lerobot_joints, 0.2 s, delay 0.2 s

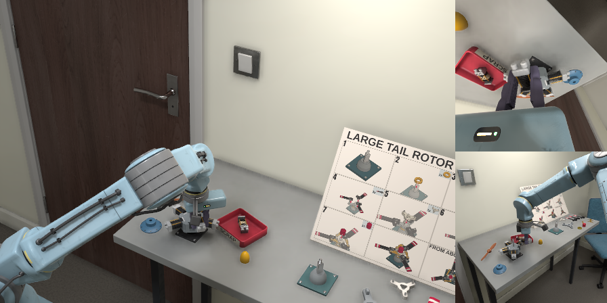R joints 57 53 60 104 -74 68 -39, 542 -170 88, 1 -1 -100, -72 69 -1, 21. Torso joints 510. Camera -462 -842 1092, 73 42 -54, 51 -86 2
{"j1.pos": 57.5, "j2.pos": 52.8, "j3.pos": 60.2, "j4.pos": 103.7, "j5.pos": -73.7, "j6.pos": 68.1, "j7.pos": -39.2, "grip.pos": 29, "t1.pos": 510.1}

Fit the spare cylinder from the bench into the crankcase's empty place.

{"j1.pos": 55.1, "j2.pos": 52.9, "j3.pos": 59.2, "j4.pos": 105.6, "j5.pos": -73.3, "j6.pos": 65.5, "j7.pos": -24.8, "grip.pos": 0, "t1.pos": 510.0}
